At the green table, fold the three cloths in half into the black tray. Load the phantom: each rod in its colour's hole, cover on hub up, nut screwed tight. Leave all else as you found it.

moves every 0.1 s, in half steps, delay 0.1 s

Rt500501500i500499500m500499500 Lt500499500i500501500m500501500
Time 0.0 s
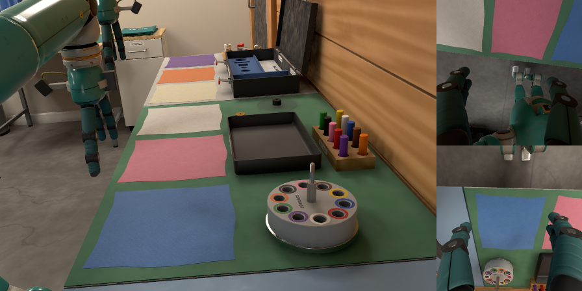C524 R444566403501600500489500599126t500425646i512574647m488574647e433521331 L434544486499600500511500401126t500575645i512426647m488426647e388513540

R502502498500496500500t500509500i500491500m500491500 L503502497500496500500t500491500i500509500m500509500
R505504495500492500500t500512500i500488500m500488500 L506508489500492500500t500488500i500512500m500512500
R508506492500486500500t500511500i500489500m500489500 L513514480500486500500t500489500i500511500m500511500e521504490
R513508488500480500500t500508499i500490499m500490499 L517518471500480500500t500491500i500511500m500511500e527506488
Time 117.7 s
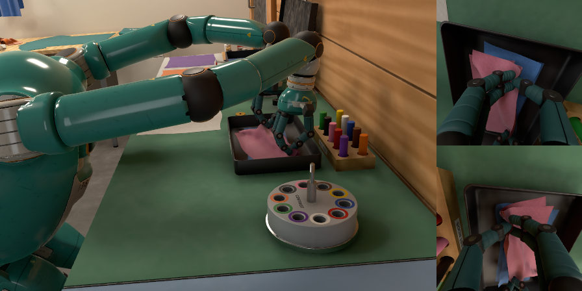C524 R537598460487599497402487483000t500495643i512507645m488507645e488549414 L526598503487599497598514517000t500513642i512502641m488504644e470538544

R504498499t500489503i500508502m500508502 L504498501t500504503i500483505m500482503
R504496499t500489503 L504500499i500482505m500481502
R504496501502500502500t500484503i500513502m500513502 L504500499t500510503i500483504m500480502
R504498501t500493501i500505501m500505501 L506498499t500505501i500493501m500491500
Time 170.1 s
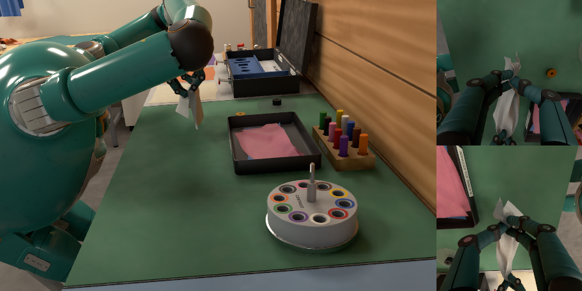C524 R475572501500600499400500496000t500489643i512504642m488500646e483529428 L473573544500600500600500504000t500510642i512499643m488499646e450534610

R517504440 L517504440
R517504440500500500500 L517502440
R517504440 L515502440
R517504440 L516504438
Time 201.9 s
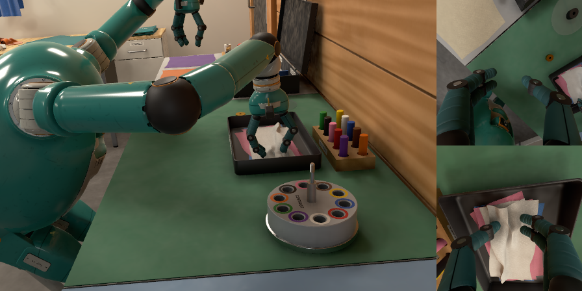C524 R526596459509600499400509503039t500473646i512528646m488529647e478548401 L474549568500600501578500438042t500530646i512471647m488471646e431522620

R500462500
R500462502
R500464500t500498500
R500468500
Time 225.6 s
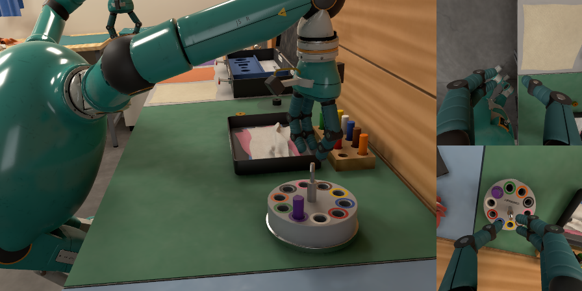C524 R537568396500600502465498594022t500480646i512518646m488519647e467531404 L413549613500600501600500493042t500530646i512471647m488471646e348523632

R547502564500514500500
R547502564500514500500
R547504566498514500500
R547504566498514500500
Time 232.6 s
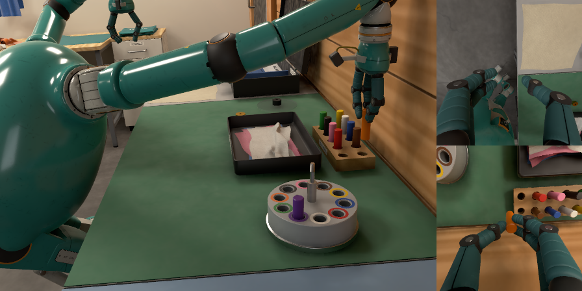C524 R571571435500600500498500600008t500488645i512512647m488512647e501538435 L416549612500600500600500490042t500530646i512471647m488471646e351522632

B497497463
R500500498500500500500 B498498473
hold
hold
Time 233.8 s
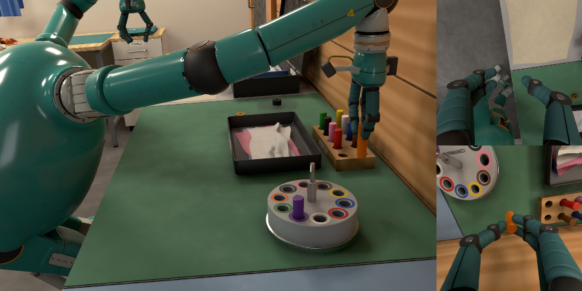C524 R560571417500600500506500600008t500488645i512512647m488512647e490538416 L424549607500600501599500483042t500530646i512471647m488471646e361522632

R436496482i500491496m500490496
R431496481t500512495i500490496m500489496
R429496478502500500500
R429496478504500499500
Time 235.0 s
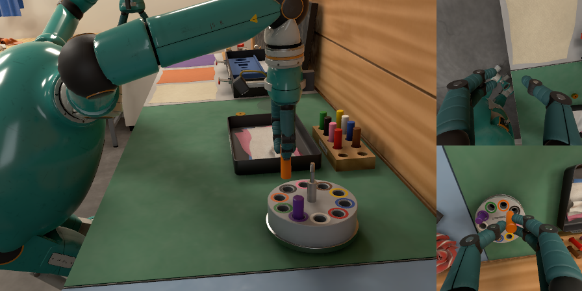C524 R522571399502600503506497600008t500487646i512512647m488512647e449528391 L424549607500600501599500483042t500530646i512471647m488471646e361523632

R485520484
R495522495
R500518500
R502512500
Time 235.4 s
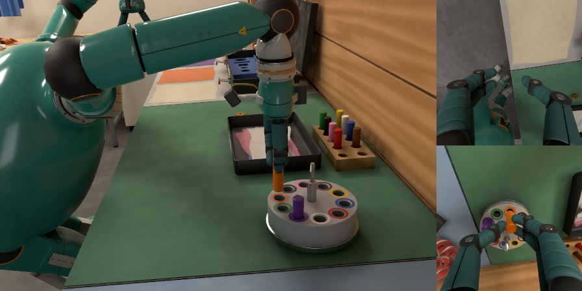C524 R520576397501600503506497600008t500487646i512512646m488512647e446529390 L424549607500600501599500483042t500530646i512471647m488471646e361523632

R500506500
hold
R500500500
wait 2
R502502500
R502506502
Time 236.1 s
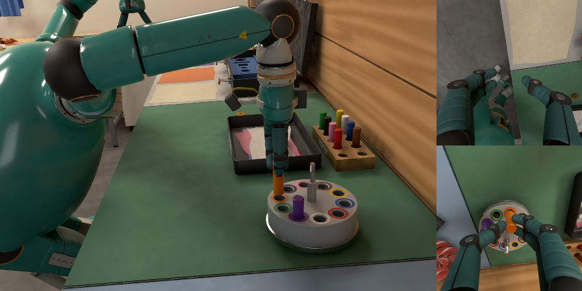C524 R520577397501600503506497600008t500487646i512512646m488512647e446529390 L424549607500600501599500483042t500530646i512471647m488471646e361523632

R502508502
R502506500
R500506500
R500506500
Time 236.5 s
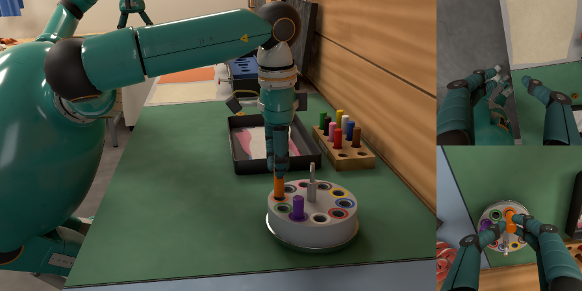C524 R520578397501600503506497600008t500487646i512512646m488512647e446529390 L424549607500600501599500483042t500530646i512471647m488471646e361523632

R500506500
R500508500
R500508500
R500506500
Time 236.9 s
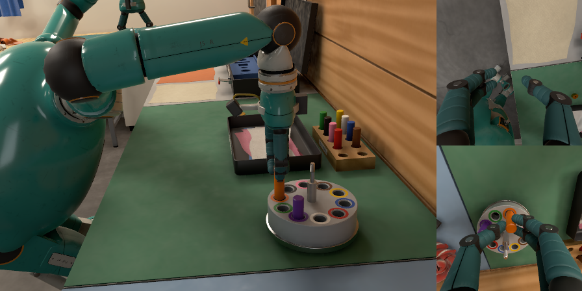C524 R520580397501600503506497600008t500487646i512512646m488512647e446529390 L424549607500600501599500483042t500530646i512471647m488471646e361523632

R500506500
R500506500
R500506500
R500506500
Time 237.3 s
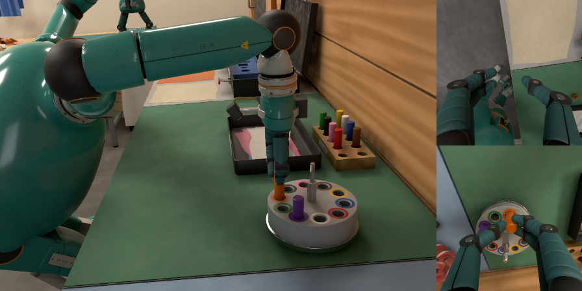C524 R520581397501600503506497600008t500487646i512512646m488512647e446529390 L424549607500600501599500483042t500530646i512471647m488471646e361523632

R500506500
R500506500
R500506500
R500508500
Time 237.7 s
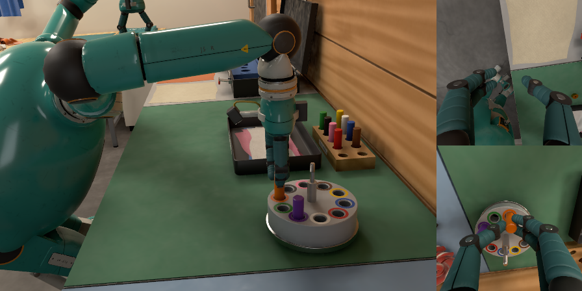C524 R520583397501600503506497600008t500487646i512512646m488512647e446529390 L424549607500600501599500483042t500530646i512471647m488471646e361523632

R500508500
R500506498
R500506500
R500506500
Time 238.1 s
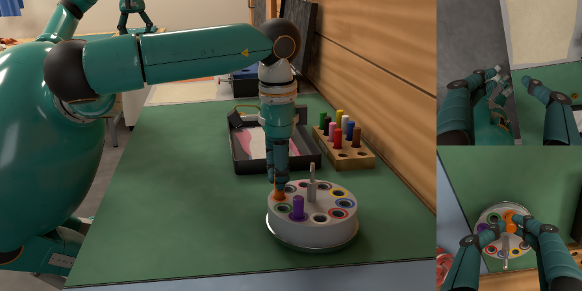C524 R520584397501600503506497600008t500487646i512512646m488512647e446530389 L424549607500600501599500483042t500530646i512471647m488471646e361523632

R500506500
R500506500
R500506500
R500508500
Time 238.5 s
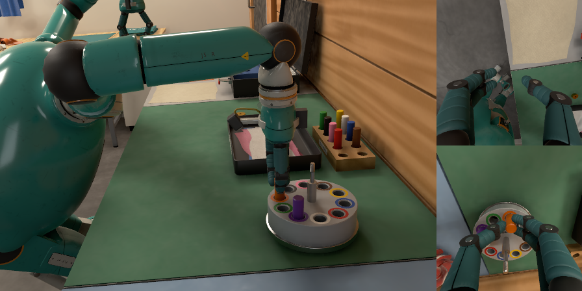C524 R520586397501600503506497600008t500487646i512512646m488512647e446530389 L424549607500600501599500483042t500530646i512471647m488471646e361523632

R500508500
R500506500
R500506500t500510496m500491496
R500500500t500511495m500490496
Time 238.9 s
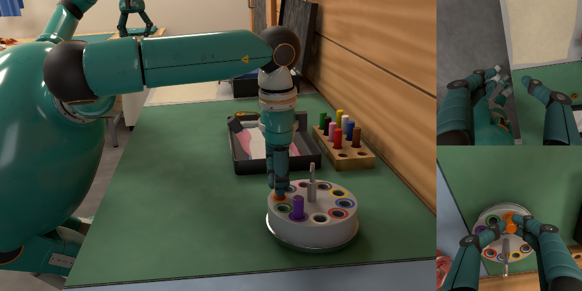C524 R520587397501600503506497600008t500488645i512512646m488512647e446530389 L424549607500600501599500483042t500530646i512471647m488471646e361523632

Rt500512495i500492497m500489496
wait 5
Rt500506498i500496499m500495498
Rt500499500i500501500m500501500
Rt500498500i500502500m500502500
Rt500497500i500503500m500503500
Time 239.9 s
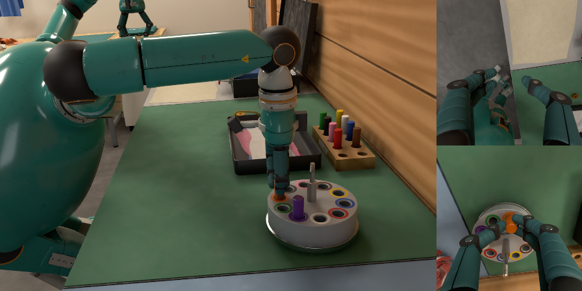C524 R520587397501600503506497600010t500486646i512513647m488513647e446530389 L424549607500600501599500483042t500530646i512471647m488471646e361523632

Rt500496500i500504500m500504500
Rt500494500i500506500m500506500
Rt500496500i500504500m500504500
hold
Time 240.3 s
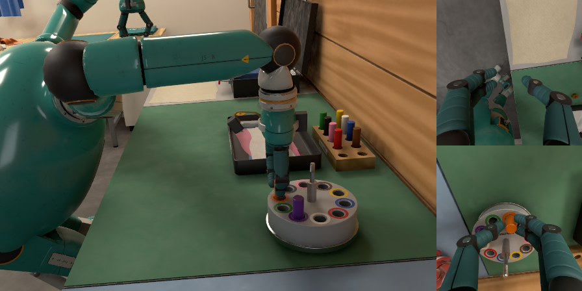C524 R520587397501600503506497600019t500482646i512518647m488518647e446530389 L424549607500600501599500483042t500530646i512471647m488471646e361523632

Rt500499500
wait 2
R500496500
R500490500
R500482500
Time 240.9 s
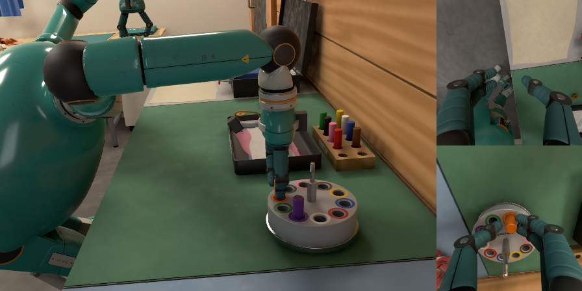C524 R520586397501600503506497600022t500480646i512519647m488519647e446530389 L424549607500600501599500483042t500530646i512471647m488471646e361523632

R500478500
R500472500
R500466500
R500456500
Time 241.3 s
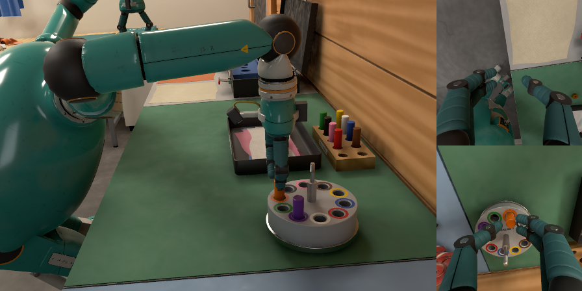C524 R520580397501600503506497600022t500480646i512519647m488519647e446528390 L424549607500600501599500483042t500530646i512471647m488471646e361523632

R502450502
R508452512
R517460526
R529476543500498500500
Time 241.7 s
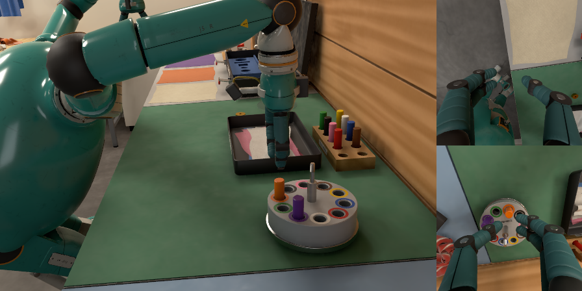C524 R521571398501600503506497600022t500480646i512519647m488519647e448527391 L424549607500600501599500483042t500530646i512471647m488471646e361523632

R542494558500496500500
R547502566500496500500
R547504566498496500500
R545504565498496500500
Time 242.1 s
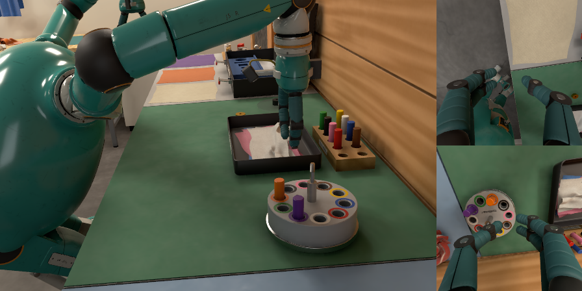C524 R530568412501600502503498600022t500480646i512519647m488519647e461528396 L424549607500600501599500483042t500530646i512471647m488471646e361523632

R545504565
R547502566500496500500
R547504566
R545506565500496500500
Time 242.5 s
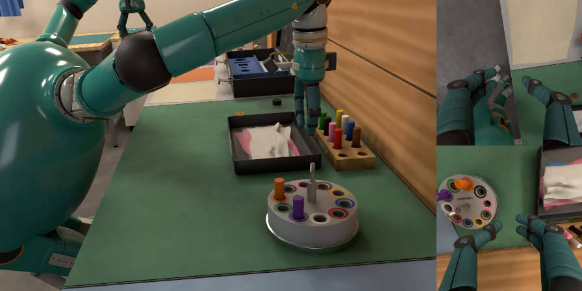C524 R541569426501600501501499600022t500480646i512519647m488519647e475531403 L424549607500600501599500483042t500530646i512471647m488471646e361523632

R543508563
R542510558500498500500
R537512553498498500500
R536514551498498500500
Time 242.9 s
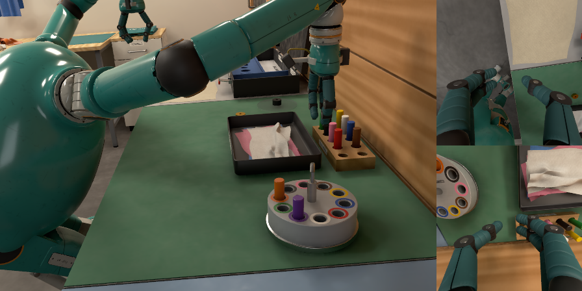C524 R551570440501600501499499600022t500480646i512519647m488519647e487537412 L424549607500600501599500483042t500530646i512471647m488471646e361523632

R534516550500498500500
R534518550500498500500
R534520549e533512546
R531522544500498500500
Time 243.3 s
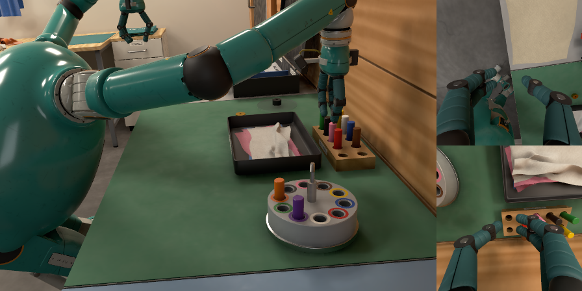C524 R558574451500600500497500600022t500480646i512519647m488519647e496541423 L424549607500600501599500483042t500530646i512471647m488471646e361523632

R527522537
R517524524
R506522510
R500518500
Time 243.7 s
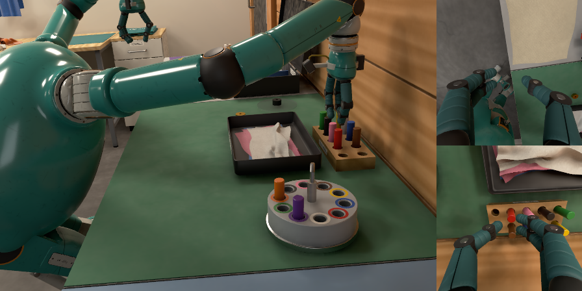C524 R563579457500600500496500600022t500480646i512519647m488519647e499543428 L424549607500600501599500483042t500530646i512471647m488471646e361523632

R500512498
R500506500
hold
hold
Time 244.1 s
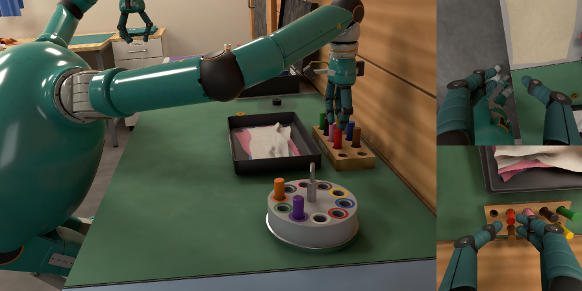C524 R563581457500600500496500600022t500480646i512519647m488519647e498544427 L424549607500600501599500483042t500530646i512471647m488471646e361523632

R500504500
R502508500
R502512500498498500500
R500514500
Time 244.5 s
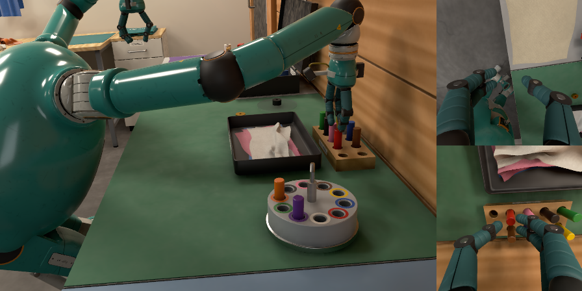C524 R563583457500600500496500600022t500480646i512519647m488519647e499544427 L424549607500600501599500483042t500530646i512471647m488471646e361523632

R500516500
R500518500
R500518500
R500514500
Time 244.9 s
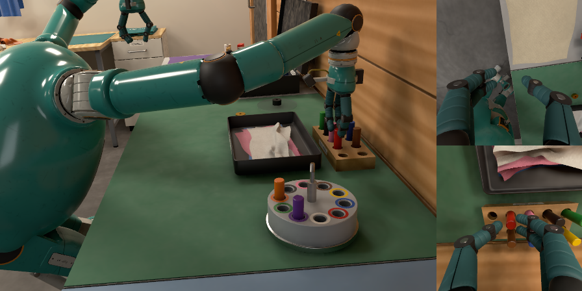C524 R563587457501600499495501600022t500480646i512519647m488519647e498545426 L424549607500600501599500483042t500530646i512471647m488471646e361523632

R500510500
R500508500
hold
R500502500
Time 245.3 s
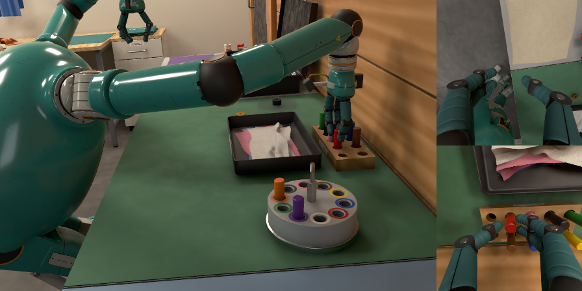C524 R563588457501600500495501600022t500480646i512519647m488519647e498546425 L424549607500600501599500483042t500530646i512471647m488471646e361523632

hold
hold
Rt500505500i500496500m500495500
Ri500495500m500494500
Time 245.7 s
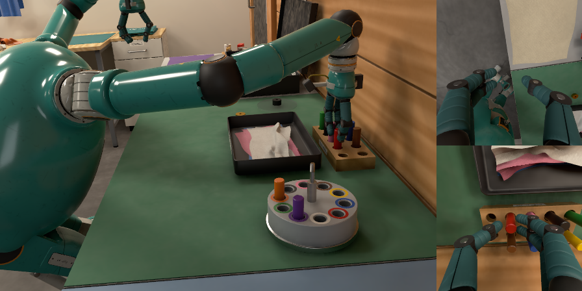C524 R563589457501600500495500600021t500480646i512519647m488519647e498546425 L424549607500600501599500483042t500530646i512471647m488471646e361523632

Rt500506500i500495500m500494500
Rt500506500i500495500m500494500
Rt500506500i500495500m500494500
Rt500500499i500495500m500499499
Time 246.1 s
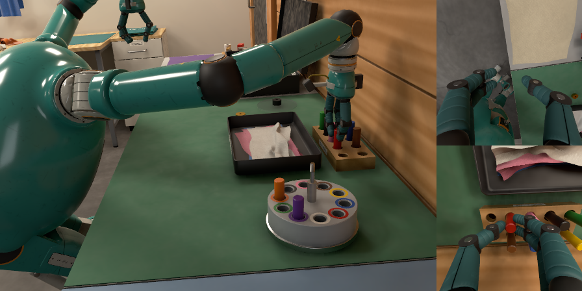C524 R563589457501600500495500600011t500486646i512514647m488514648e498546425 L424549607500600501599500483042t500530646i512471647m488471646e361523632

Rt500504498i500498499m500496498
Rt500509495i500495497m500492496
Rt500514494i500493496m500490496
Rt500510496i500494497m500492497
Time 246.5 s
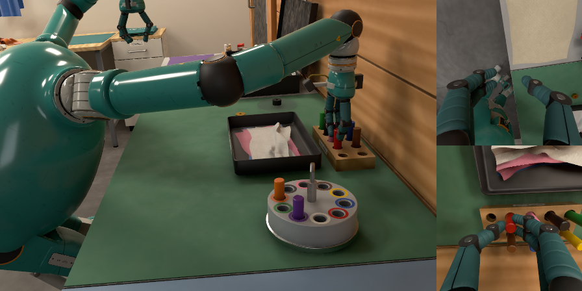C524 R563589457501600500495500600008t500487645i512512646m488512647e498546425 L424549607500600501599500483042t500530646i512471647m488471646e361523632

hold
hold
R500494500
R500488500
R500482500
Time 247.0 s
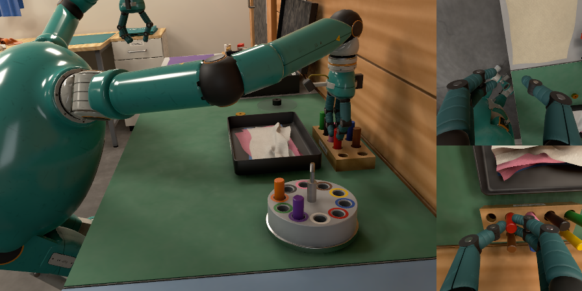C524 R563588457501600500495500600008t500487645i512512646m488512647e498545426 L424549607500600501599500483042t500530646i512471647m488471646e361523632

R500476500
R500472500
R500468498
R501464488
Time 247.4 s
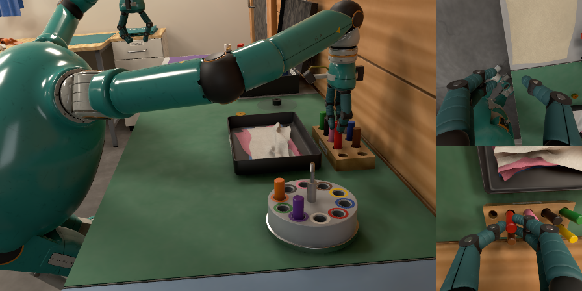C524 R563583457501600500496500600008t500487645i512512646m488512647e499545427 L424549607500600501599500483042t500530646i512471647m488471646e361523632

R500462473
R498460461
R496464452500502500500
R491472441500508500500
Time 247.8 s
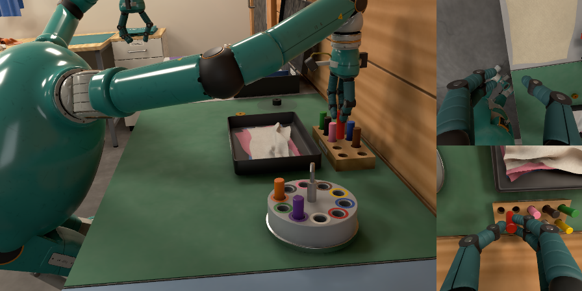C524 R563574451500600500496500600008t500487645i512512646m488512647e498541426 L424549607500600501599500483042t500530646i512471647m488471646e361523632

R483480431500516500500
R478486425500518500500
R478490425500518500500
R478492425502520500500
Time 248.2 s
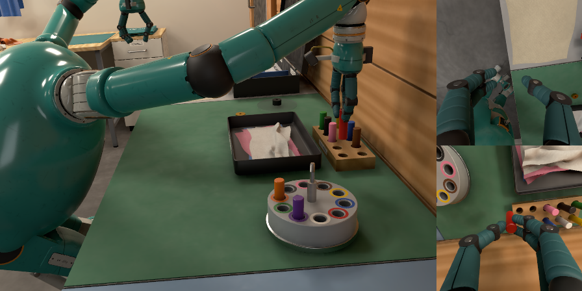C524 R559570435501600500507500600008t500487645i512512646m488512647e491539417 L424549607500600501599500483042t500530646i512471647m488471646e361523632

R478494425502520500500
R476494425500520500500
R475492427500520500500
R477494429500518498500
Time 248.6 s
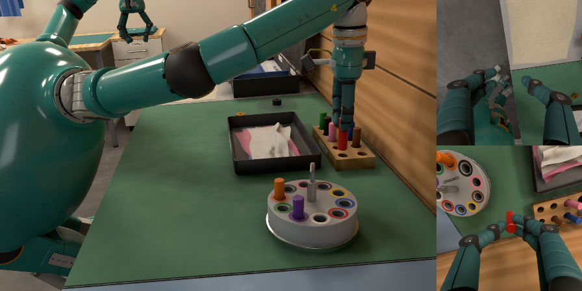C524 R554568419501600501522499597008t500487645i512512646m488512647e483535409 L424549607500600500599500483042t500530646i512471647m488471646e361523632

R480496432500516498500
R479498436500516500500
R480500440502516500500
R480502440500516500500
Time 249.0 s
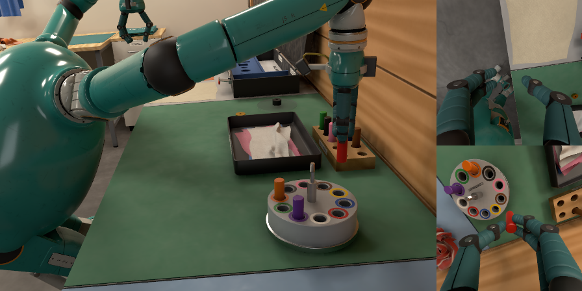C524 R549568404502600501535498594008t500487645i512512646m488512647e477532404 L424549607500600500599500483042t500530646i512471647m488471646e361523632

R481500438500516500500e483498486
R482500441500514500500e484502488
R482502441500514500500
R482504443500516500500
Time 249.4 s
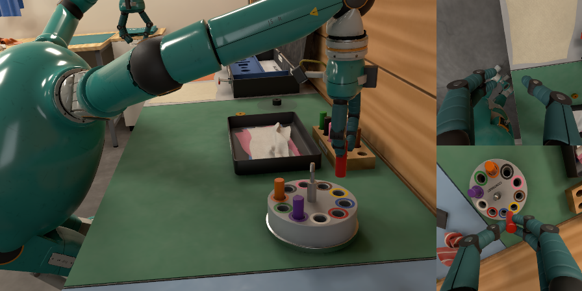C524 R545568391502600502545497589008t500487645i512512646m488512647e473532402 L424549607500600501599500483042t500530646i512471647m488471646e361523632

R483508449500514498500
R490518469
R496526489500502500500
R500528498
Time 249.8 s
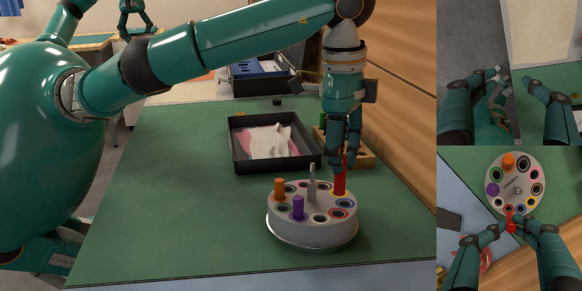C524 R542570382503600502552496585008t500487645i512512646m488512647e471531400 L424549607500600501599500483042t500530646i512471647m488471646e361523632

R500524500
R500518502
R500514502
hold
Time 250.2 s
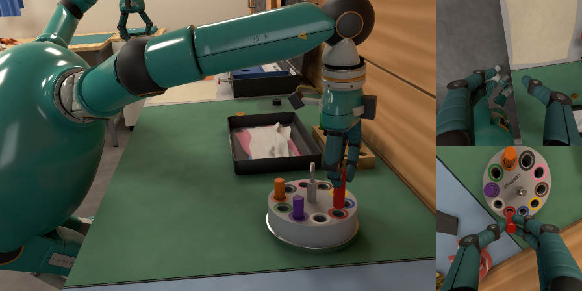C524 R541576382503600502552497585008t500487645i512512646m488512647e469531399 L424549607500600501599500483042t500530646i512471647m488471646e361523632

hold
hold
R500502500
R500504498
R500506498
